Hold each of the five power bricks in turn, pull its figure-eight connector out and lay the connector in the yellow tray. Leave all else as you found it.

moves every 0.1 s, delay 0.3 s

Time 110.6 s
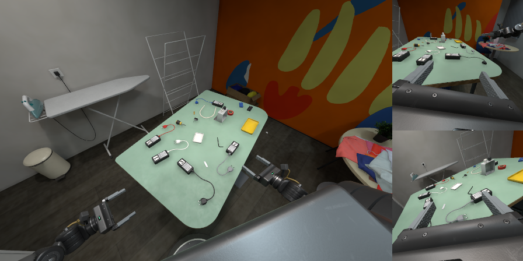C546 R572657345442517580581509557110e643602253 L423669298576509564563514423110e360608214 E481546

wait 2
R500499500
Re503501501 L500499500e497501499
Re504502501 Le496503498
Re505503502 Le495504497
Re505502502 Le495504497
Re506503502 Le494505497
Re507503503 Le494505497
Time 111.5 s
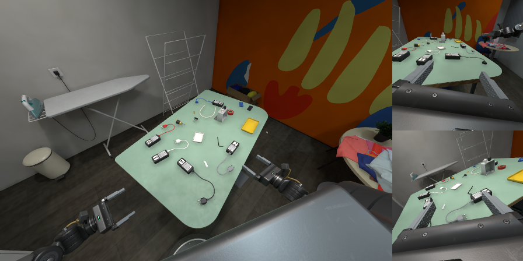C546 R572655345442517580581509557110e644600253 L423666298576509564563514423110e358606213 E481546

R500499500e507503503 Le493506496
Re507504504 Le493507496
Re508504505 Le493508495
Re508504506 Le493508495
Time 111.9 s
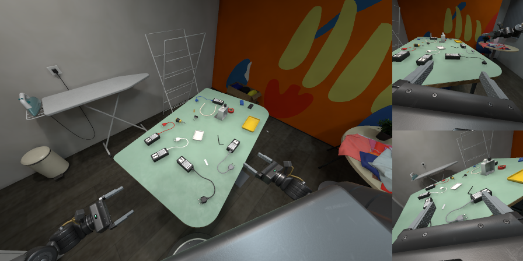C546 R572648345442517580581509557110e646595254 L423659298576509564563514424110e356602212 E481546

Re507503506 Le493508495
Re507503506 Le493508495
Re507502507 Le494508495
Re506502507 Le494508495
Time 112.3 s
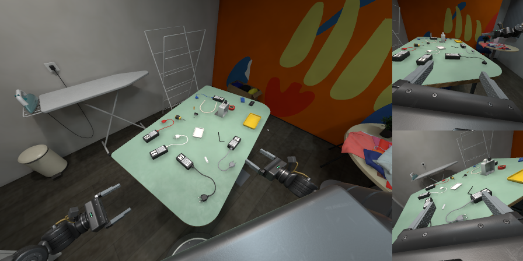C546 R572640345442517580581509557110e650588257 L423651298576509564563514424110e353597210 E481546

Re506502507 Le495508495
Re505505502 Le495509495
Re502515486 Le495509495
R500500500e499526471 Le495509495
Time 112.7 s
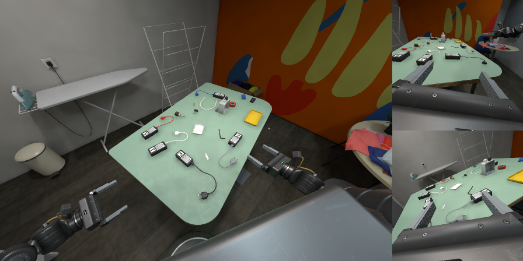C546 R572630345442517580581509557110e652579260 L423641298576509564563514424110e351591208 E481546

Re497529468 Le496509495
Re496526474 Le497509496
Re497521482 Le497507496
Re498518487 Le498507497
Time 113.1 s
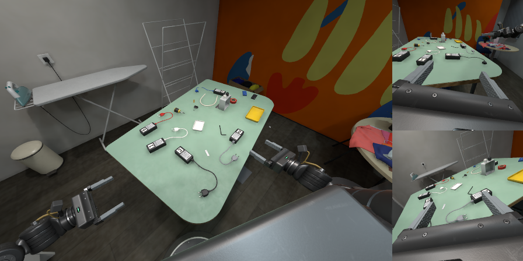C546 R572620345442517580581509557110e652578251 L423632298576509564563514424110e349585206 E481546

R500501500e498515490 L500501500e498506498
Re498511493 Le499504498
hold
R500501500e499506497 Le500503499
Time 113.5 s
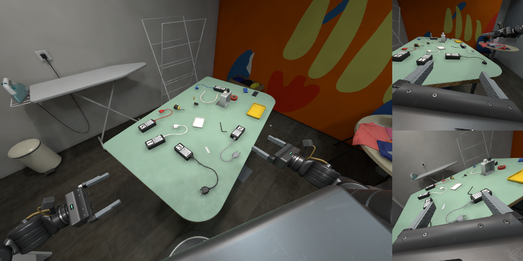C546 R572614345442517580581509557110e652579245 L423625297576509564563514423110e348581204 E481546

hold
hold
hold
L500501500
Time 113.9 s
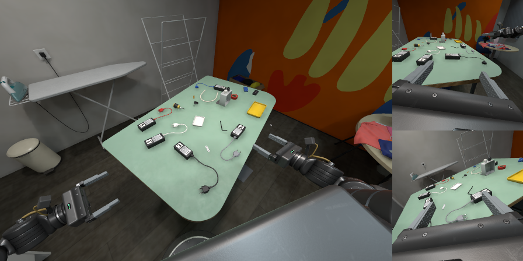C546 R573612345442517580581509557110e651580243 L423624297576509564563514423110e347581204 E481546

R500500500
hold
B500500497
B499500487
B497500471
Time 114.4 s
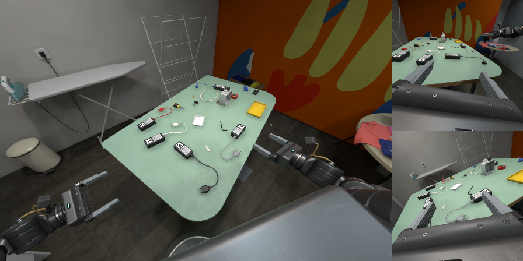C546 R572612345442517580581509557110e651580243 L423624298576509564563514423110e347581204 E481546

R501500499 L501500500 B495500455
R502500498 L502499500 B494500444
R502500499 B494500434
L501500501 B493500431
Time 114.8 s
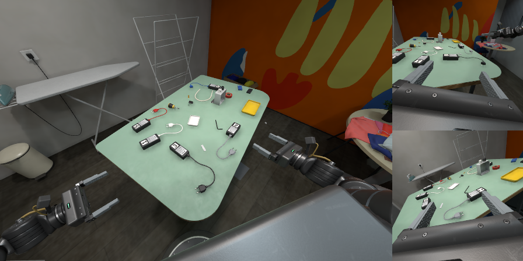C546 R573612345442517580581509557110e651580243 L423624297576509564563514423110e348581204 E481546

R500500500 B493500429
B493500433
B494500441
B495500453
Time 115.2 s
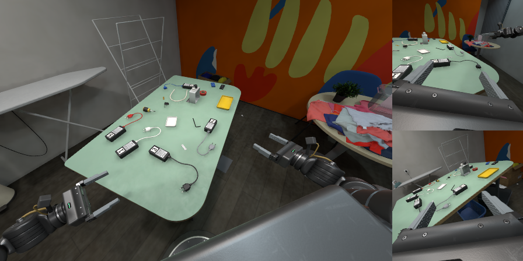C546 R573612345442517580581509557110e651580243 L423624298576509564563514423110e347581204 E481546

R499500501 L499500499 B497500467
B499500483
R498500501
R498500501 L498501500
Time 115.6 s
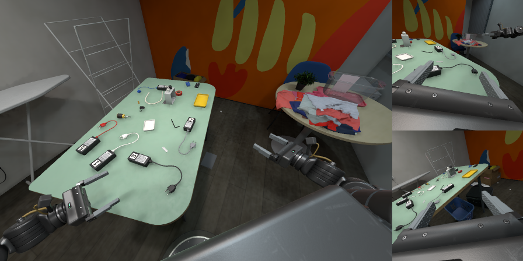C546 R573612345442517580581509557110e651580243 L423624298576509564563514423110e347581204 E481546

L499500499
hold
hold
hold
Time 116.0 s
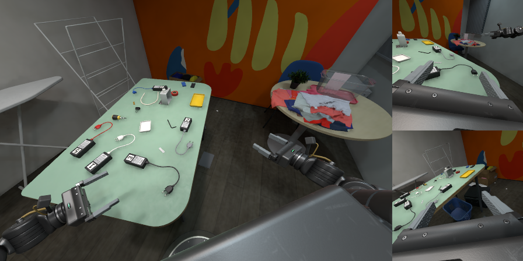C546 R572612345442517580581509557110e651580243 L423624297576509564563514423110e347581204 E481546

R499500500 L500500501
R494501500496499501500e500503501 L500502506499503502500
R488503499492498503500e499507503 L501504512498507505500
R482505499487498505500e499508510 L501506520496512508500
R477507499483498506500e500507518 L501508526495515510500
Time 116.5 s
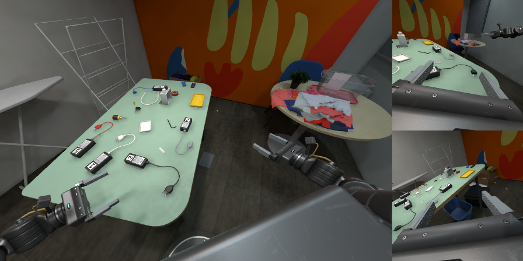C546 R571612345441518579581511558110e651581244 L423624298577510563562514423110e347581205 E481546

R474507499481498506500e500506525 L501509529495516511500
R475506499482498505500e500506526 L500509527495515510500
R484504499488498503500e497513514 L500505517497510507500
Re492522499
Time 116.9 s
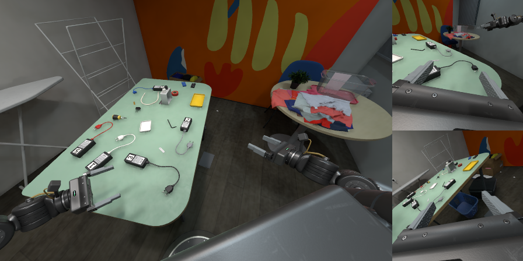C546 R564614344438528573578527556110e651584250 L423626306585521549546516413110e347582219 E481546

Re489527490 L500500499
Re487528490 L500499499500500500464
R493501499495500501500e494515505 L500502507499504502500
R483504500487500503500 L500507519497511506500
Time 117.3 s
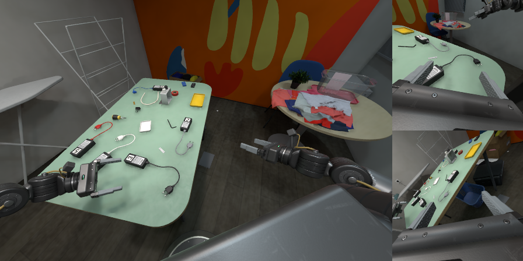C546 R558616344435536567576538553110e648592251 L423629312588530537534516407110e348581226 E481546

R475507500482499504500 L500509528496516509500
R473508499480499504500 L500509530495517510500
R474507498480500504500 L500508528495517510500
R474505496480501503500e500469559 L499508526495517510500
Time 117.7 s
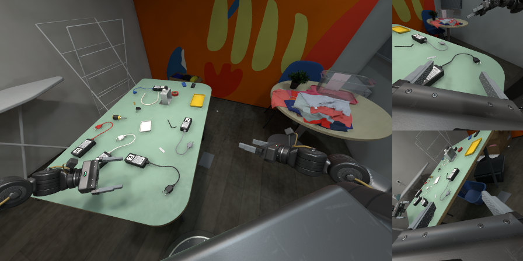C546 R552617343434543561574548547110e648592261 L423631319590536525521515403109e351580240 E481546

R476505496482501503500 L499507525495517509500
R480505498484502502500 L499506523496515508500e539471561
R483505498485501501500e487503534 L500506521496513507500e541472553
R481504497485501501500 L499506518496512506500e544478547
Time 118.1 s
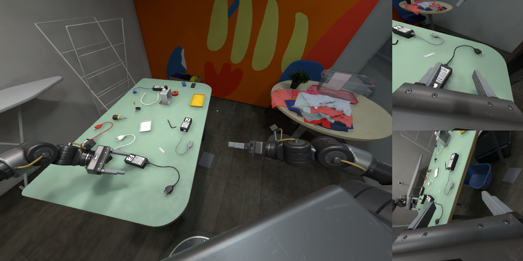C546 R543619342432554550573561533110e648581285 L423634328588547503498509400074e362571268 E481546

R477504496483501502500 L498505518497512506500e549486544
R474504497482502502500 L498504515498510505500e541493532
R473505498481502502500 L499503510499507503500e526498519
R471505497480502502500 L499502504
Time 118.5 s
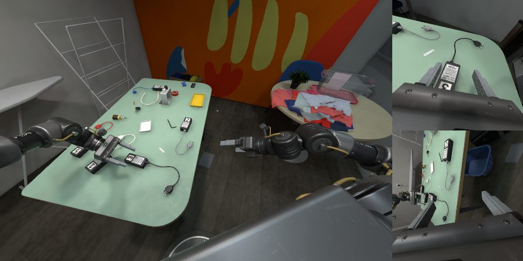C546 R533622341432563537571569514110e640585298 L422636338581555482477502403074e379562288 E481546

R470504495479501502500 L499501501500501501500
R470504495480501502500
R471504496480502502500
R472504497481503501500e471504525
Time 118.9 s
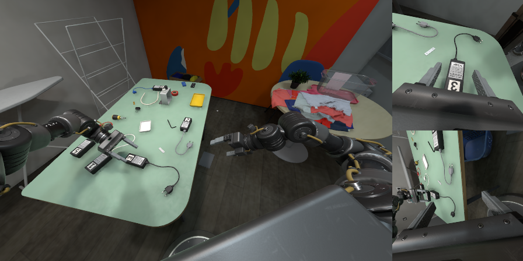C546 R522624339431570519569571492110e626593313 L422636341578557476471500404074e387561293 E481546

R471504497481503500500e474498525
R471504497482505500500e474495523 L500500499
R471504498483508499500e474499520
R473504499486511498500e472503517
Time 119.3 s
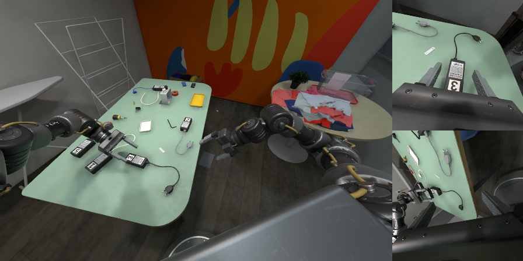C546 R511626338430571504568568472110e614596323 L422636341578558476471500404074e387562293 E481546

R473505499488513498500e474501516
R473505500489515498500e475498516
R474504501489516497500
R474504501490517497500e471500514
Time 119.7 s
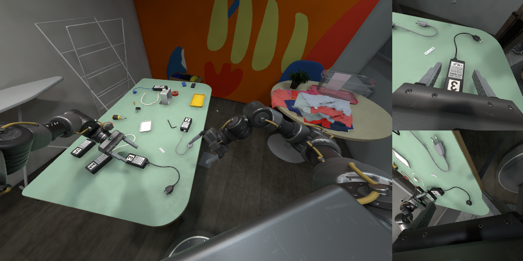C546 R499628337431572496564558449110e602596331 L422637340578558476471500404074e387562293 E481546

R474504501491517498500e472496513
R473504501490518498500e470496513
R473505500490517497500e466496513
R472505500490516496460e463489515
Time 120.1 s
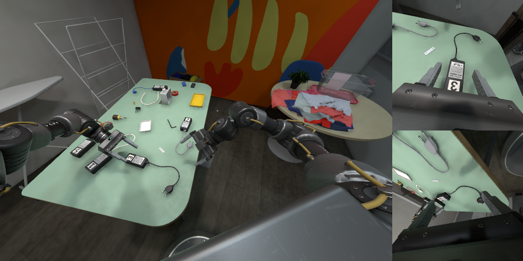C546 R487630338434575501549545425110e591595337 L422636340578558476471500404074e387561293 E481546

R471505500490516494460e460482517
R471505500491516493460e456478517
R471506499491515492460e454472516
R471506499491515491460e450469513
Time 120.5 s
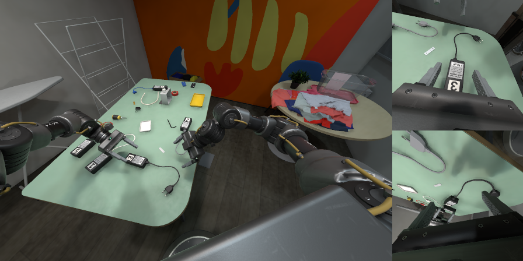C546 R477632338438578505533532411101e575591343 L422636340578558476471500404074e387561293 E481546

R471505500491516490468e448466510
R471506499492516490500e448466506
R471506500492516491500e449468501
R471506500493516491500e446473495
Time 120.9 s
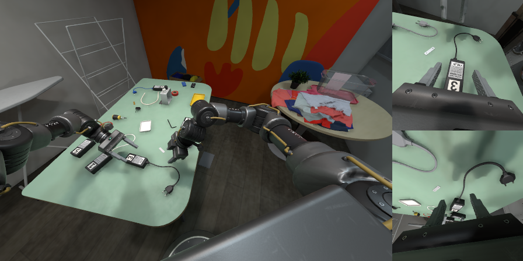C546 R463635337451587507512514402036e555579348 L422636340578558476471500404074e387561293 E481546

R471505500494516491500e448477491
R471505499494516491500e449481487
R473505499495516491500e449482483
R479504499496513493500e461486485
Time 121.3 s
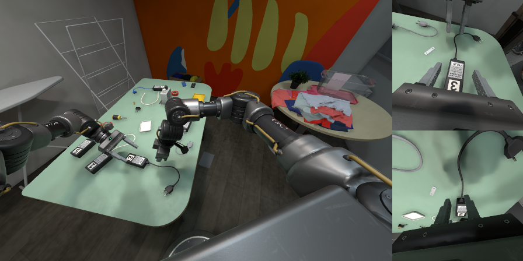C546 R451638337465593507490504401033e533567346 L422636340578558476471500404074e387561293 E481546

R486502500498508496500
R494501500499504498500
R498499500500502499500
hold
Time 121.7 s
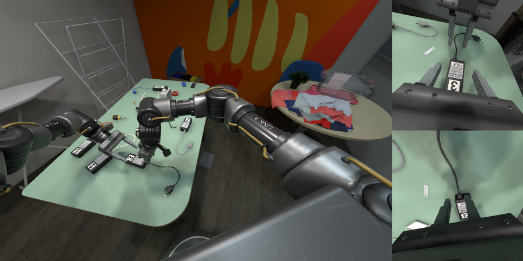C546 R442639337476597507472500404033e517562341 L422636340578558476471500404074e387561293 E481546

hold
hold
R499506500 L502506499
R498513501 L506512498
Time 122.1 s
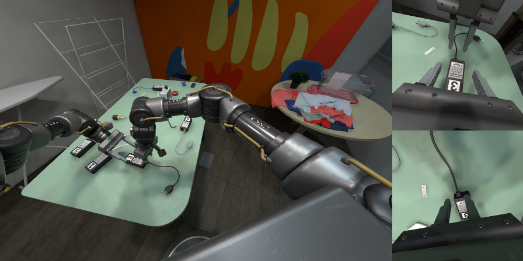C546 R441639337477597507471500404033e515561340 L422636340578558476471500404074e387561293 E481546

R497520501 L509519497e502512499
R496523501 L509522497e503514499
R497522500 L508522497e504515500
R497518500 L507518498500500500460e504513500
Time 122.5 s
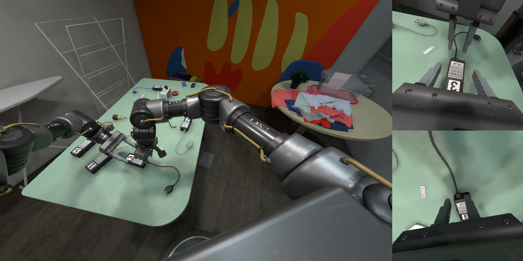C546 R440643337477597507471500404033e514564339 L423639340578558476471500404074e387564293 E481546

R499512500 L506513498500500500460
R499507500 L504509499500500500460
R500503500 L502505499500500500460
L501502499500500500460
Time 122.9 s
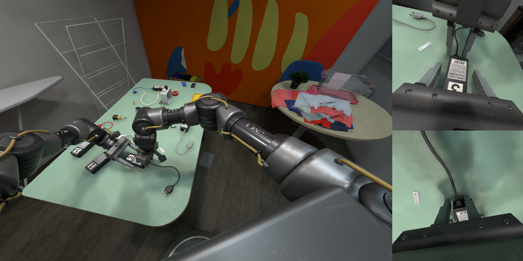C546 R439652338477597507471500404033e513569337 L427649339578557476471500404063e389570293 E481546

L501502499500500500490
R500500500500500500475 L501502499500500500490
L501502499500500500490
hold
hold
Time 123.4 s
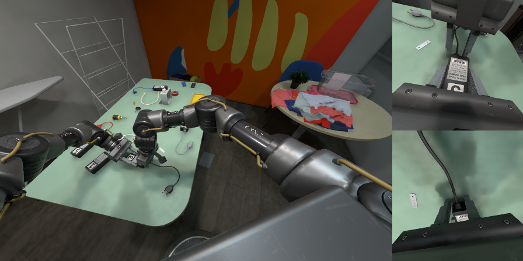C546 R439653338477597507471500404033e513570337 L427649339578557476471500404050e389570294 E481546

hold
hold
hold
hold
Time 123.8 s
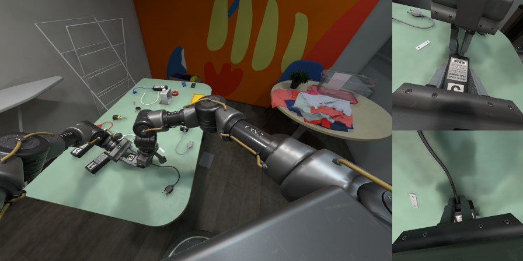C546 R439653338477597507471500404015e513570337 L427649339578557476470500405050e389570294 E481546

R502500498
R504500497
R507500495 L500503500
R510500494
R514500493
R517500492
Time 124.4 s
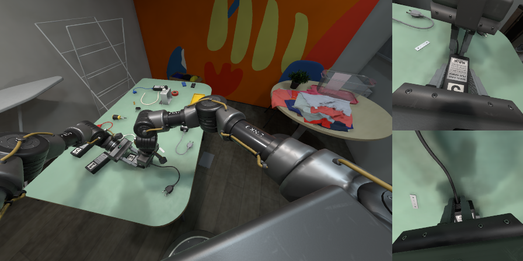C546 R440653337476597508470501405015e514570338 L428649338578557474469500405050e390570294 E481546

R518500492
R516500493
hold
R502501500
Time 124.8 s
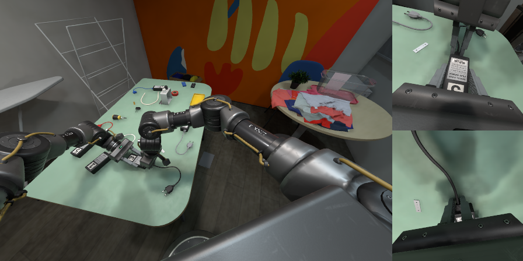C546 R445653334476597508470500404014e518571340 L428649339579557475470500405050e389571294 E481546

hold
hold
hold
hold
hold
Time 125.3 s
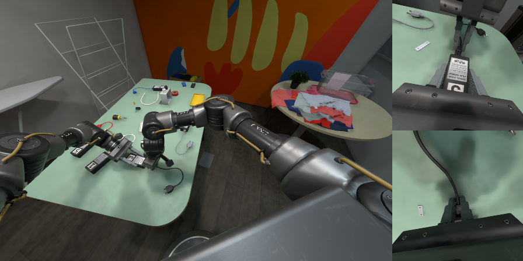C546 R447653334477597507471500404013e520571341 L428649339579557475470500405050e389571294 E481546

hold
R499501501
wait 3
R501490498500496502500 L498503501500499501524
R502478495499492504500 L498502501
R504464493499488506500 L498501500
R506455490499484507500e525474513 L499494501
R507450488500482509500 L497481501502499501500
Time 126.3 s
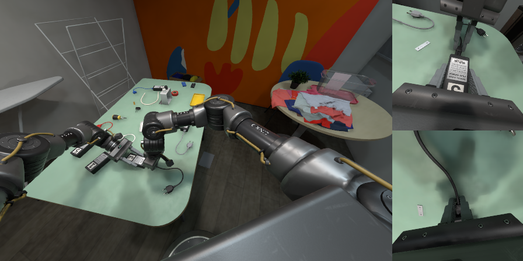C546 R447649333474596506476499403013e523569342 L427650339579557476471500404061e389571294 E481546

R507449487500482509500 L494469501503497502500
R506448487500482510500 L488463498506493504500
R505449487500482510500 L483464491510490506500
R505449487501483510500 L476468480512487507500
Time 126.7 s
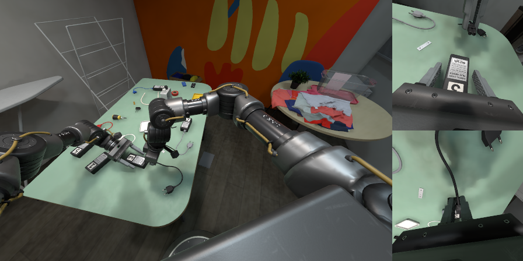C546 R449632329464593499497498400013e533559347 L426645339578558478472501404074e384565291 E481546

R506449487502483511500e527475504 L472473470513486508500
R506448487503483511500e525477503 L470477464513486508500
R507448487503483512500e526480502 L471478463513487508500
R507448488503484512500e524482501 L471477464513487507500
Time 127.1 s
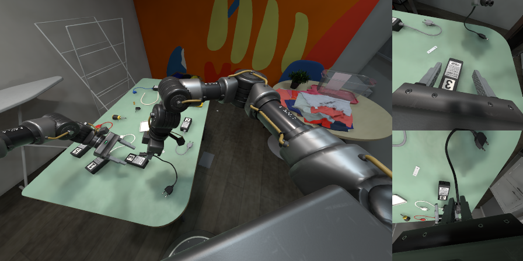C546 R452608323450586489525501403013e544549350 L417630332573568502489514402074e361552269 E481546

R507450489503485512500 L471479464512487507500
R506452489504486512500 L473480467511488507500
R505456489504487511500 L477483472509489506500
R504465492503490509500 L485489481506493504500
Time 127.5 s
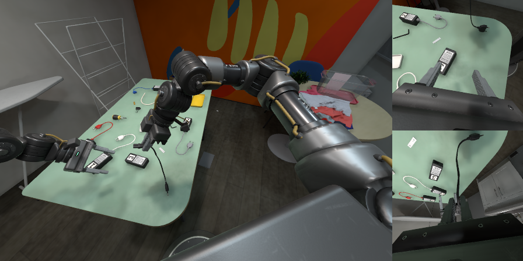C546 R455589319441579481543511410013e554542350 L406622318564573526503530405074e346548238 E481546

R503474494502493507500 L492495490503497502500
R502485498501496504500
R501493500500498502500 L499500501
hold
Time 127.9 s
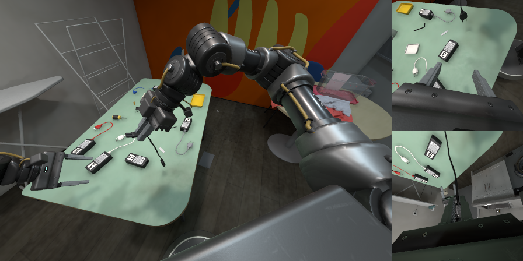C546 R457572315434571475555523419013e560538351 L398616308554573542513542410074e343548220 E481546

hold
hold
hold
hold
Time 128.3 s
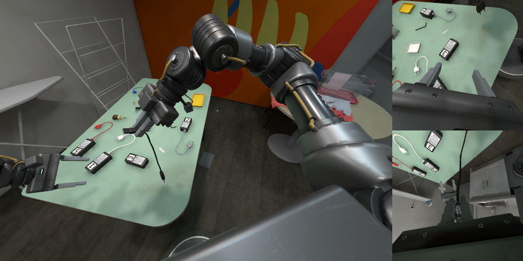C546 R457569314433569473556524421013e561537350 L398616308553573542513542410074e343548220 E481546

R501500500
R501500499
hold
hold
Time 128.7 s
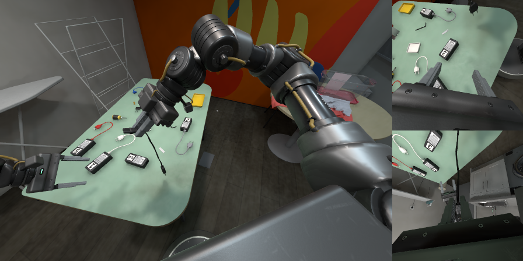C546 R457569314433569473556524421013e561538350 L398616308553573542513542410074e343548220 E481546

hold
hold
B500500498
B499500493
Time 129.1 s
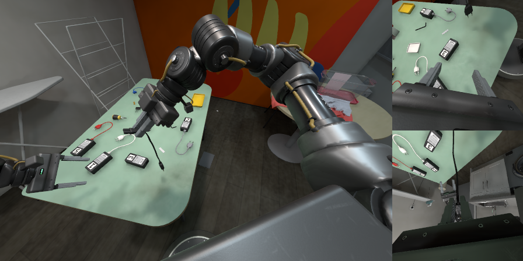C546 R458569314433569473556524421013e561538350 L398616308553573542513542410074e343548220 E481546

B497500484
B496500474
L502499500 B494500464
B493500456
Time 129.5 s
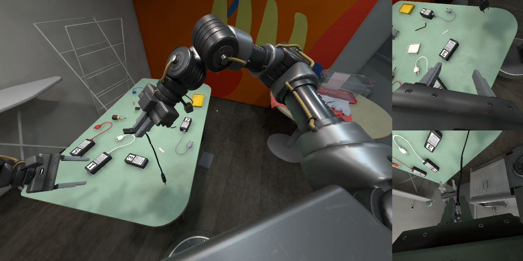C546 R458569314433569473556524421013e563538349 L398616308554573542513542410074e344548221 E481546

R502500500 B491500448
B490500441
L501500500 B489501435
R502499500 B489501430
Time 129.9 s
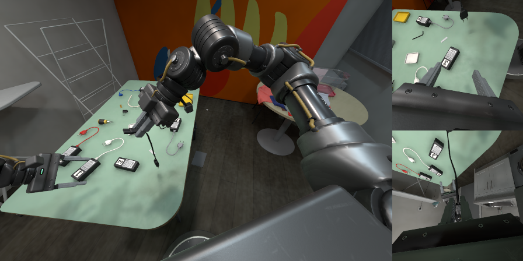C546 R458569314433569473556524421013e564538348 L398616308554573542513542410074e344548223 E481546

B488501425
L501499501 B487501423
B486501420
B486501418
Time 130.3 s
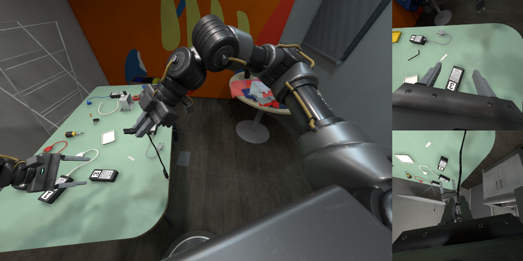C546 R458569314433569473556524421013e562538350 L398616308554573542513542410074e344548220 E481546

B486501417
B487501418
B487501421
B487501424
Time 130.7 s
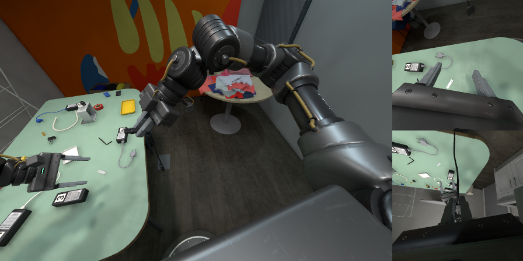C546 R458569314433569473556524421013e566538347 L398616308554573542513542410074e344548225 E481546

B488501430
B489501435
B490501441
R499500500 B492501449
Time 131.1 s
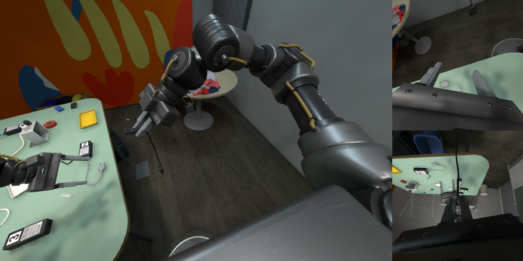C546 R458569314433569473556524421013e565538348 L398616308553573542513542410074e344548224 E481546

L499500499 B493501456
B494501465
R499500499 B496500474
L499500499 B497500483
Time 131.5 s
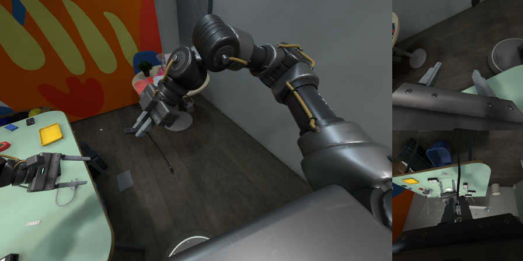C546 R458569314433569473556524421013e561538350 L398616308553573542513542410074e343548220 E481546

R498500499 L498501499 B499500492
B504500492
B512500483
R500501503 L501500502 B521500468
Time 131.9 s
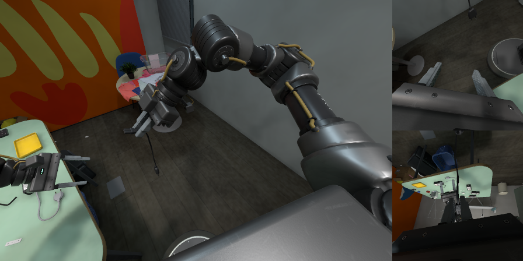C546 R458569314433569473556524421013e561538350 L398616308553573542513542410074e343548220 E481546

R502501505 B531499453
L502501506 B539498441
B545498432
B547497430
